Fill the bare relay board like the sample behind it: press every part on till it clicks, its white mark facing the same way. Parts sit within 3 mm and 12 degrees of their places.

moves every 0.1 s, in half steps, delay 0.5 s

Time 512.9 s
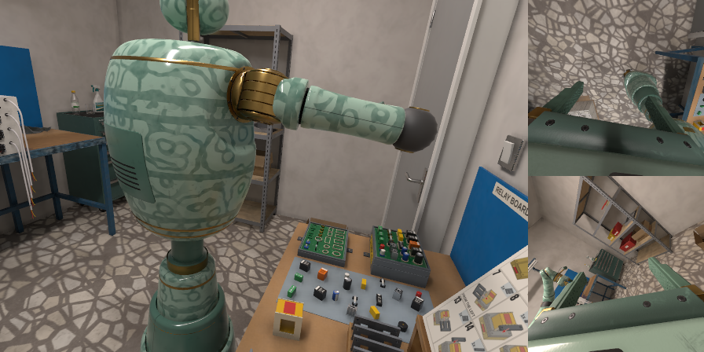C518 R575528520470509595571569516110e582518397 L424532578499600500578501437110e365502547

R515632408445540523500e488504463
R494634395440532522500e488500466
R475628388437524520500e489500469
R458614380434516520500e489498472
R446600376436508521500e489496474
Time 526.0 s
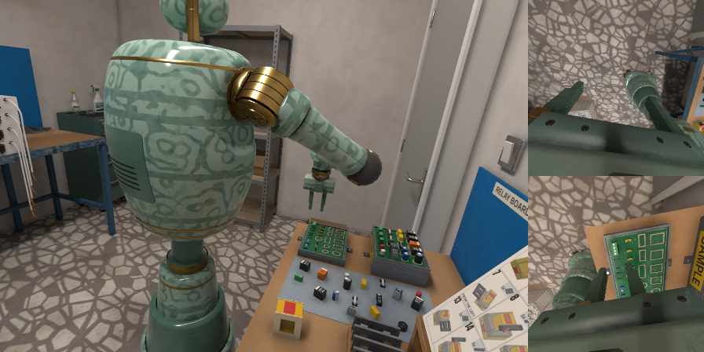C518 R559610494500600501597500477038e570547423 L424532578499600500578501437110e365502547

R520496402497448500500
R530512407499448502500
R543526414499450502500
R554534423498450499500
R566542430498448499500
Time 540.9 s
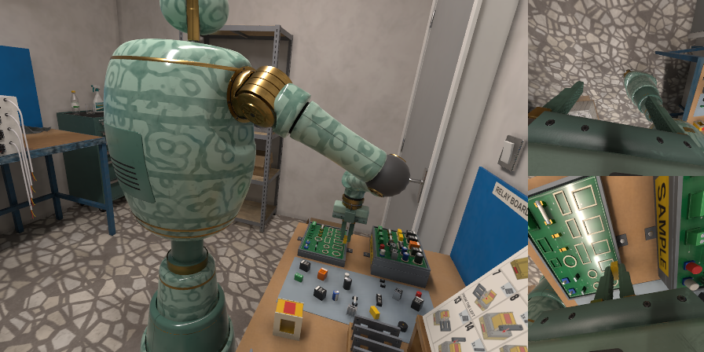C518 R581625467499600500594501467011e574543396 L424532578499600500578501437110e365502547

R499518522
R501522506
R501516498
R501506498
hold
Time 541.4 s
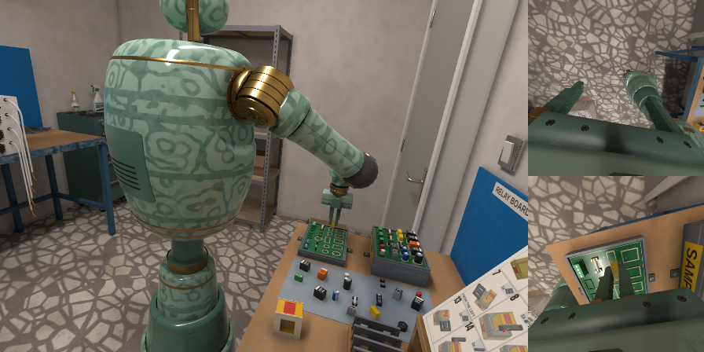C518 R577626494500600499595500468011e569550424 L424532579499600500578501437110e365502547

hold
R500500500
hold
hold
hold
R498500499
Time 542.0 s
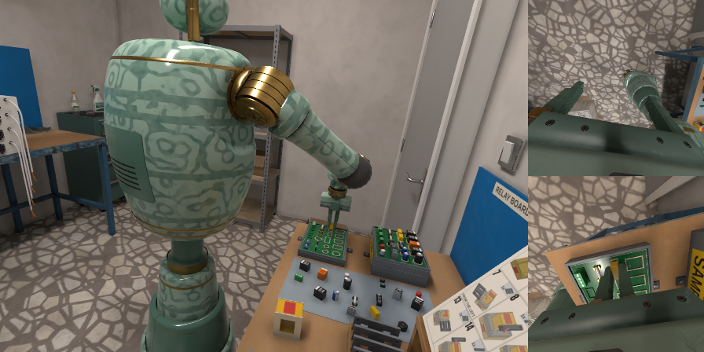C518 R577630496500600500595500468011e566552427 L424532578499600500578501437110e365502547

R497504500
R497506500
R497508500
R498510499
R498510499
R500506500
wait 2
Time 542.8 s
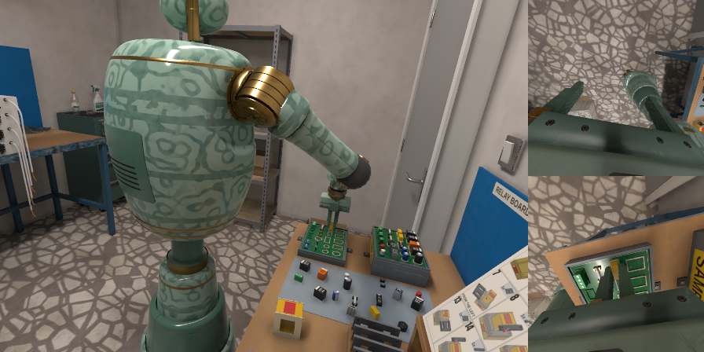C518 R577631496500600500595500468011e566552428 L424532578499600500578501437110e365502547

R498512499
R498518499
R498522499
R500528497
hold
hold
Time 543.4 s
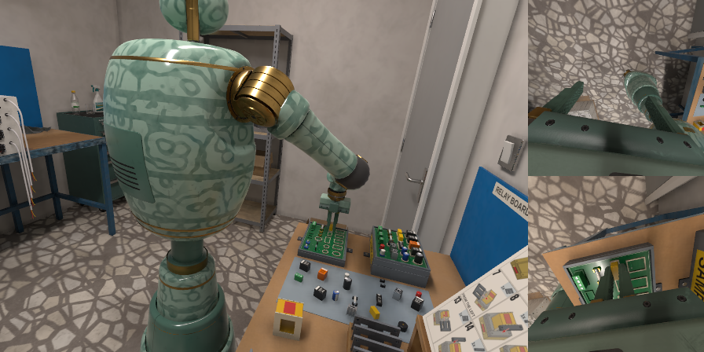C518 R577632496500600500595500468011e565552428 L424532578499600500578501437110e365502547

hold
hold
hold
R498510499
R498496499
R498492499
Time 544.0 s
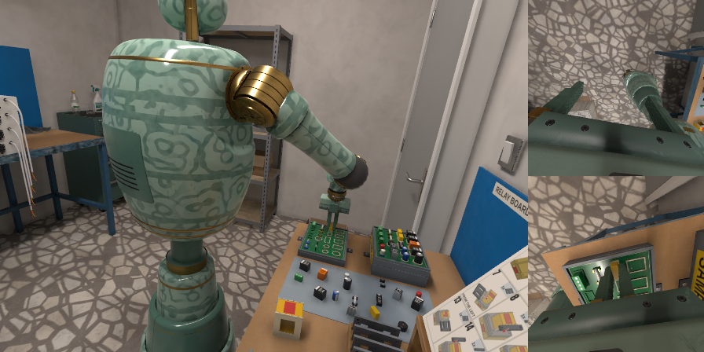C518 R577632496500600500595500468011e565553429 L423532578499600500578501437110e365502547

hold
R498494499
hold
hold
R500502500
R498506499499500502510
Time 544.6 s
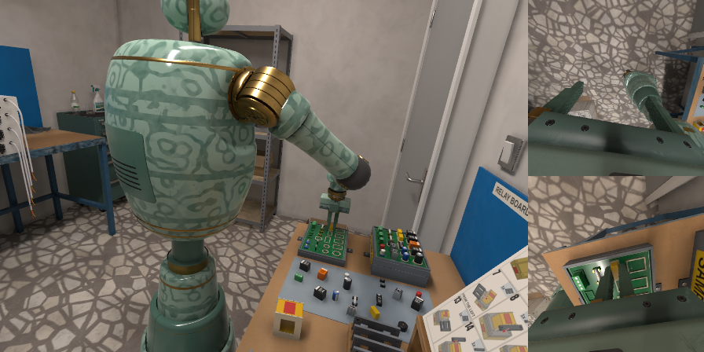C518 R577631496500600500595500468011e566553428 L424532579499600500578501437110e365502547

R498506499499500502506
hold
hold
hold
hold
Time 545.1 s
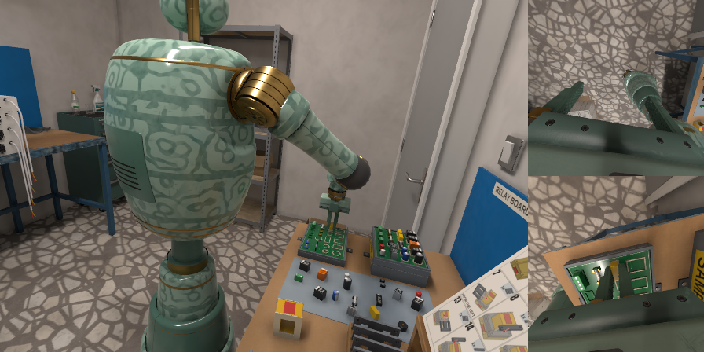C518 R577632496500600500595500468011e565552428 L424532578499600500578501437110e365502547

R500458500
R500422497500498500500
R503418480501494498500
R505442454500486500523
R512466418499476502500
R519484389499466502500
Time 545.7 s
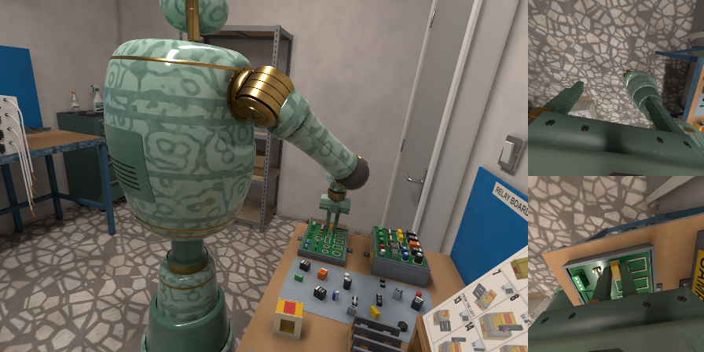C518 R577632496499600500595500468017e565553428 L424532578499600500578501437110e365502547

R526494374500462500500
R531496373500460500500
R536498377499460502500
R541500380497462500500
R544500383498462499500
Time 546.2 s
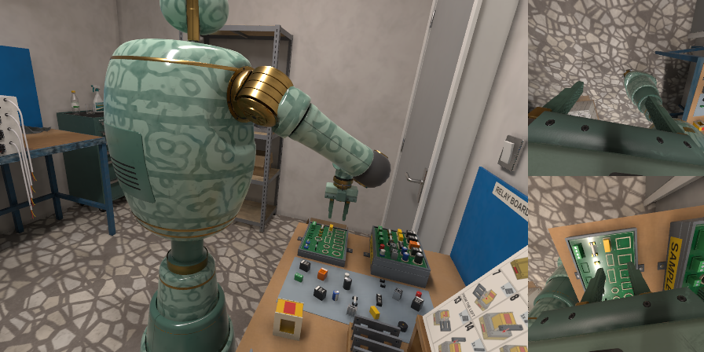C518 R579616484500600500598500481040e572546416 L424532578499600500578501437110e365502547

R549500384500460500500
R553498387499460502500
R558498388499462502500
R563500392500462500500
R568504394500460500500
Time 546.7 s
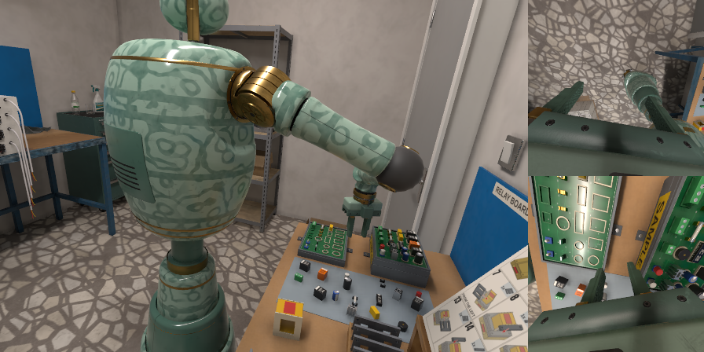C518 R588616453500600500599500516040e575537388 L424532578499600500578501437110e365502547

R570516398498460499500
R569530407498464499500
R553550430498472499500
R534562455501482498500
R516554479
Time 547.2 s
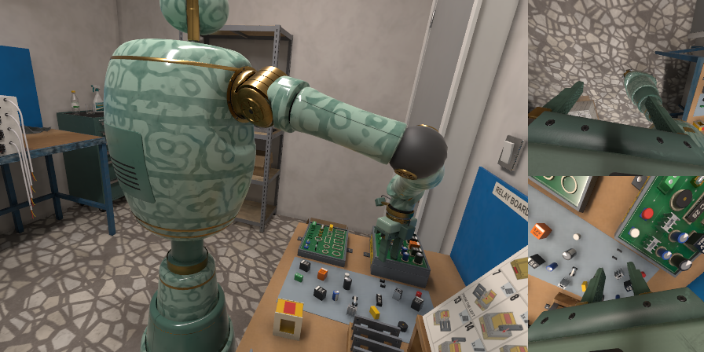C518 R603616424499600500587500548040e572524371 L424532578499600500578501437110e365502547

R505536494498496499500
R499518502
hold
hold
hold
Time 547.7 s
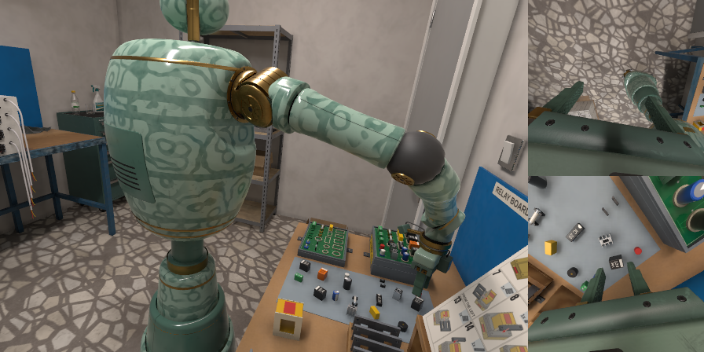C518 R617627405499600501573500568040e571526370 L424532578499600500578501437110e365502547

R500500500
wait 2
R500510500
R500522500500502500500e503510512
R500530500
R500528503
R499518502
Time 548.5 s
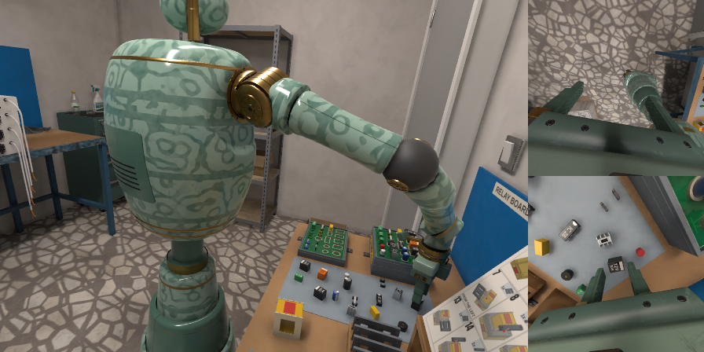C518 R617631405500600500572500569040e571530372 L424532578499600500578501437110e365502547

hold
R500500500
R500500500500500500460
hold
hold
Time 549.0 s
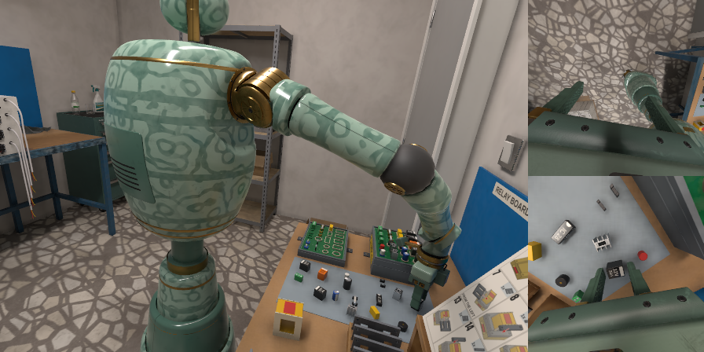C518 R617636405500600500573500568040e571534375 L424532578499600500578501437110e365502547

hold
hold
hold
R498454499
R499412502
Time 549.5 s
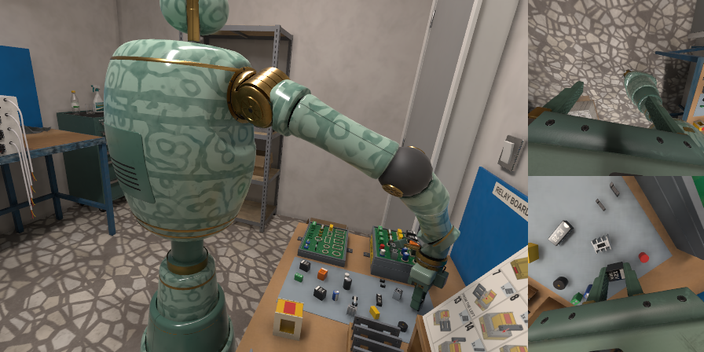C518 R617637405500600500573500568027e571535375 L424532578499600500578501437110e365502547

R491398518502506501500
R480412543502516501500
R469428580502528501500
R461444611499538502500
R454460626499544502500
R453472628500546500500
R454486626502546501500
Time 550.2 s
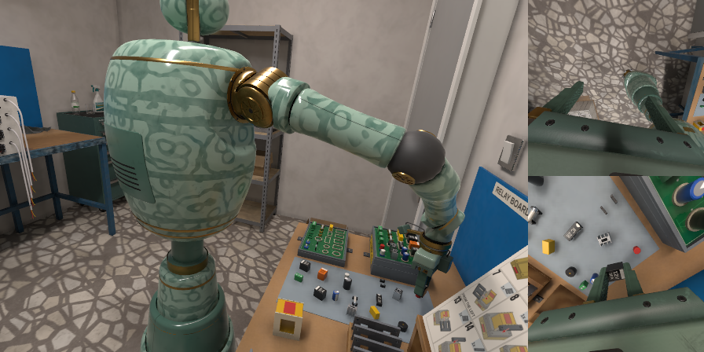C518 R617624407500600500574500567027e571525370 L424532578499600500578501437110e365502547

R456494627502544501500
R454500626502544501500
R454502626500546500500
R454510626500546500500e505534602
R454518626501546498500
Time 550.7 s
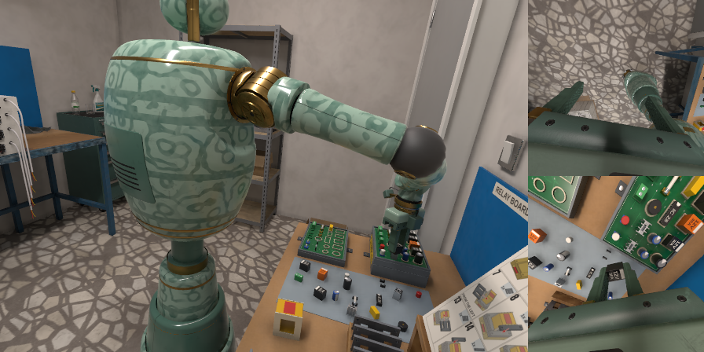C518 R607610434500600500592500539027e574526375 L424532578499600500578501437110e365502547

R457532623501544498500
R460546615503540500500
R469560587503530500500
R480568553501520498500
R491556521501510498500
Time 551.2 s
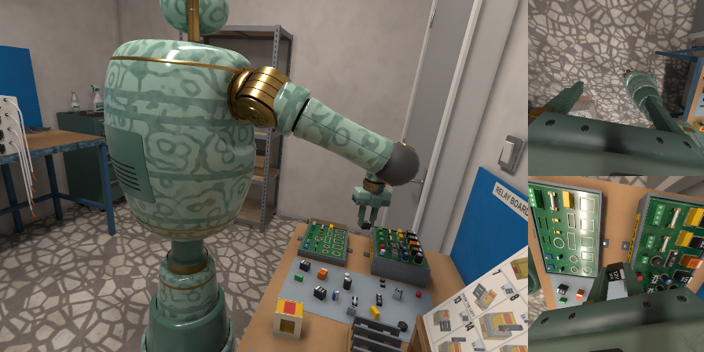C518 R595610467500600500600500500027e577537399 L424532578499600500578501437110e365502547

R499538504
R502520497
hold
hold
hold
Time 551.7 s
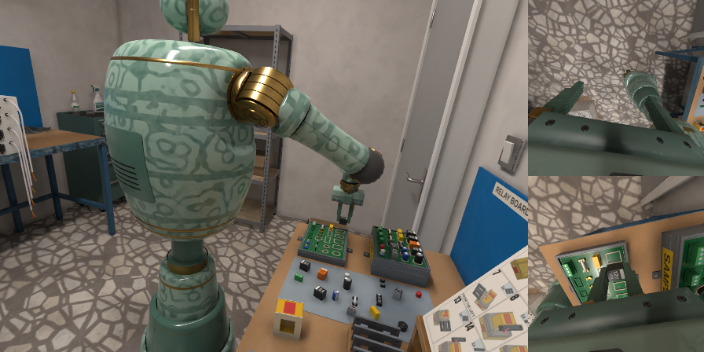C518 R586623492500600500595500470027e570547424 L424532579499600500578501437110e365502547

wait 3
R500504500
R500510500499500502500
R498512499
R500508500500502500500
R500508500
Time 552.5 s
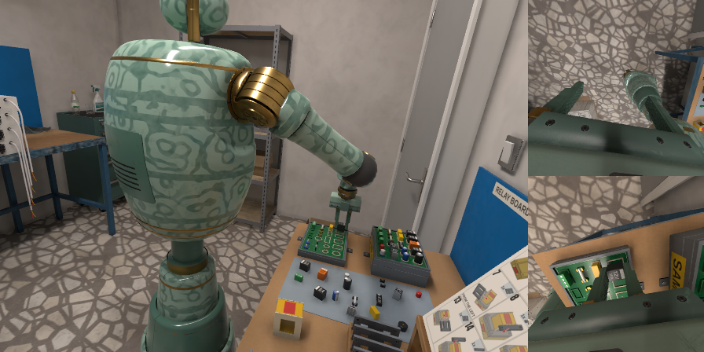C518 R586628493500600500595500469027e569549426 L424532578499600500578501437110e365502547

R500510500
hold
R498502499
hold
hold
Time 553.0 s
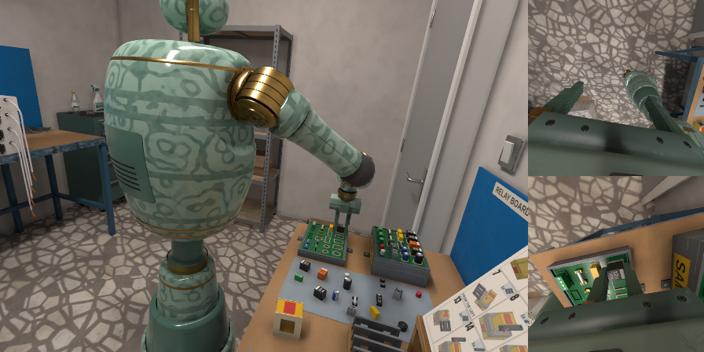C518 R586630493500600500595500468027e568550427 L424532578499600500578501437110e365502547

R498510499
R498518499
R500524497
R500528497
R500528497
hold
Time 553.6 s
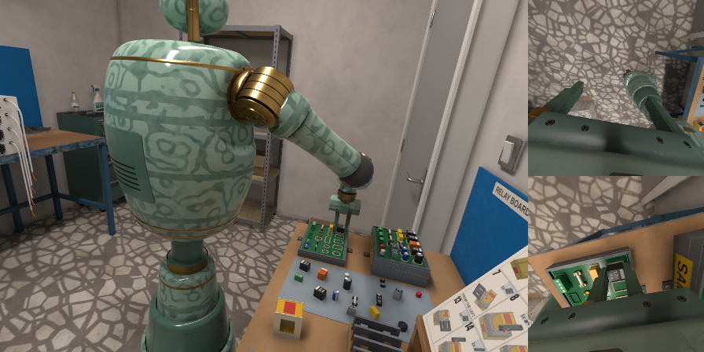C518 R586631493500600500595500468027e567551427 L424532578499600500578501437110e365502547

hold
hold
hold
R500510497
R498494499
